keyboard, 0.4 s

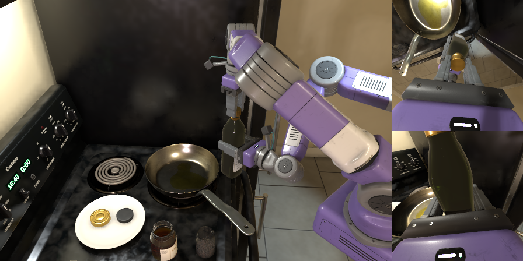R 105 647 860, -69 9 72, 72 0 69, 63. L 114 522 848, 0 100 0, 60 -1 80, 33. Camera 786, 0 58 82, 100 1 0

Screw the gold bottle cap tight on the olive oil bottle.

R> x10 L> f1 e46 x33
